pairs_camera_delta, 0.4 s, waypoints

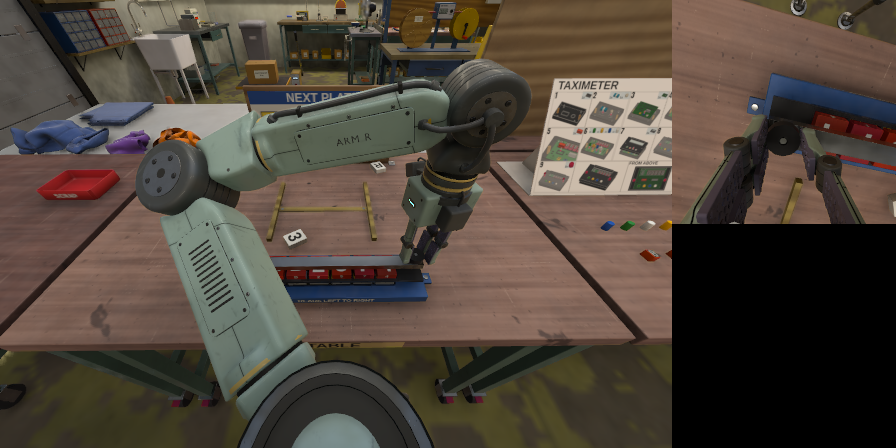R 145 49 413, -1 71 71, -97 17 -18, 30. Base. Head 0 45. Camera 420, 0 -71 -71

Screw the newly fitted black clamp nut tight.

position x=+2 y=+1 z=+1 rotation rx=-0.1 ry=+37.9 rz=+37.7 grip=-7 | base forward=+0 left=+0 turn_left=+0.0
